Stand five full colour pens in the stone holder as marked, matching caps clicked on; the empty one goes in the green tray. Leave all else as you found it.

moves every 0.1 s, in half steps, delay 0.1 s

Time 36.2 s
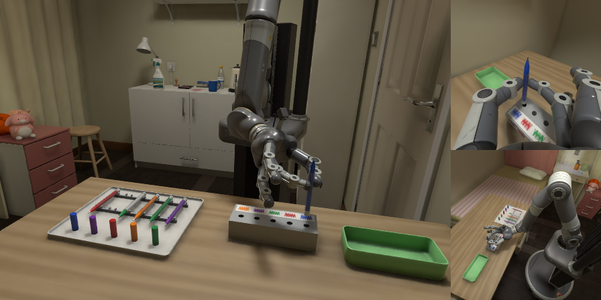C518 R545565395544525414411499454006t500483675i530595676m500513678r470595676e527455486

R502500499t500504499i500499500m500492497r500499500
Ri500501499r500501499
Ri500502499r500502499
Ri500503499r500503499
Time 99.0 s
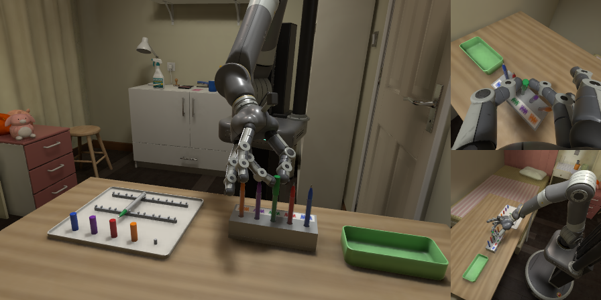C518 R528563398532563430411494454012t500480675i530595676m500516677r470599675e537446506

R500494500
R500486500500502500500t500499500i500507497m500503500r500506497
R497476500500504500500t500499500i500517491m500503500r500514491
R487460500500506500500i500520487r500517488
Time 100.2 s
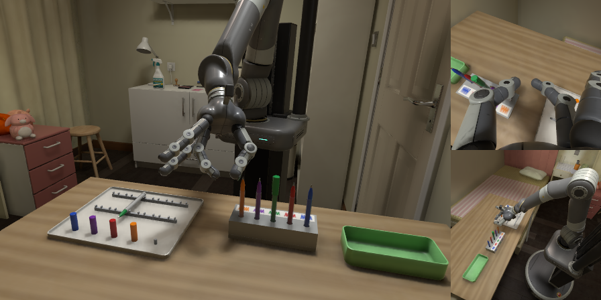C518 R499560396506564423401495488021t500477676i530622659m500521678r470624657e534445508

R403526490498530501500
R403526490498530501500
R403526490500530500500
R403526490501532502500
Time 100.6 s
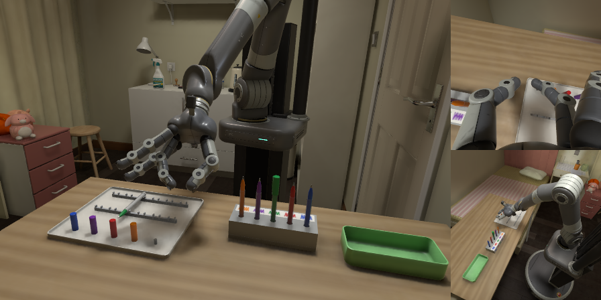C518 R474567393487564424401496513021t500477676i530622659m500521678r470624657e538453490

R407528492501532502500
R422534493498528501500
R440542493498524501500
R465548494501518502500
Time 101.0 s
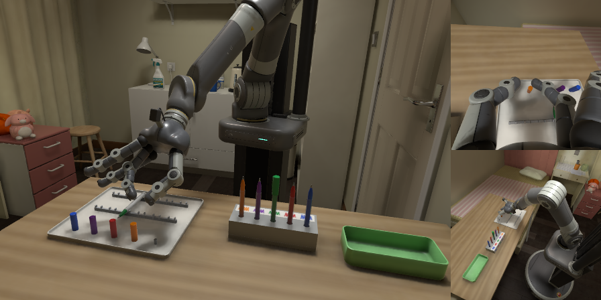C518 R456575392472564429406496534021t500477676i530622659m500521678r470624657e539463476

R486548498501510502500
R496536501498506501500
R500522500
R503510500500502500500
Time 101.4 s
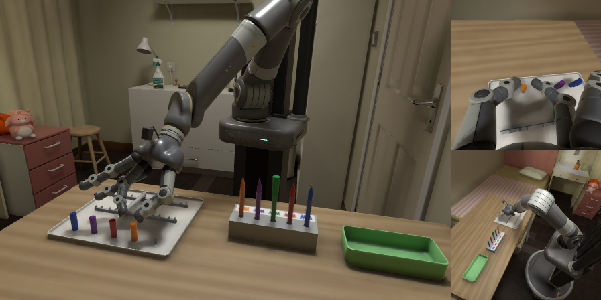C518 R454583392468564430408496539021t500477676i530622659m500521678r470624657e541470469

R503506500
hold
hold
hold
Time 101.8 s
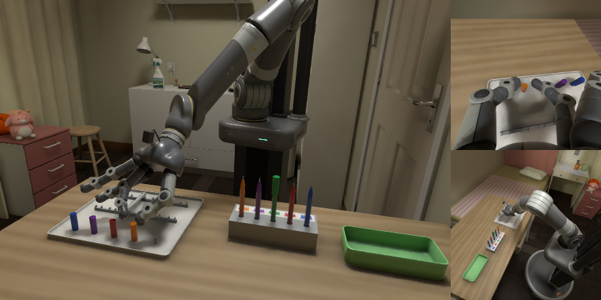C518 R454583392467564431408496539021t500477676i530622659m500521678r470624657e542471468

R500510500
R500524500
R500526500
R500522500
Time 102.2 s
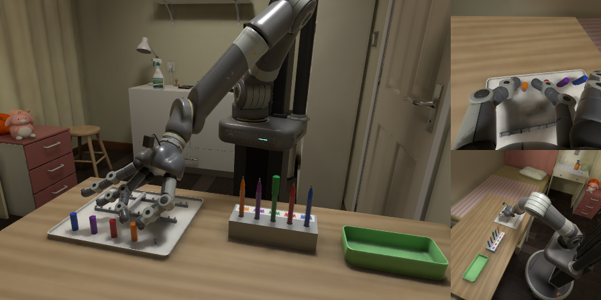C518 R454587392467564431408496539021t500477676i530622659m500521678r470624657e542473467

R500516500
R500510500
hold
hold
